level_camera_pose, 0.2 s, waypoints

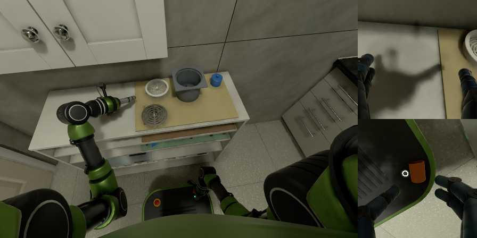R 127 1079 99, 0 100 0, 39 0 92, 54, tips 0 -36 146, 12 35 147, -12 35 146. L -286 554 434, -10 67 74, 99 0 13, 126, tips 0 75 145, 12 -74 147, -12 -74 147. Camera 1433, 0 86 51, 100 0 0
R532770275500600500539500592054t500500500i500500500m500500500 L428638359490567574599500513126t500500500i500500500m500500500

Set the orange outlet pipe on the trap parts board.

R532773275500600500539500592054 L428639359490567574599500513126
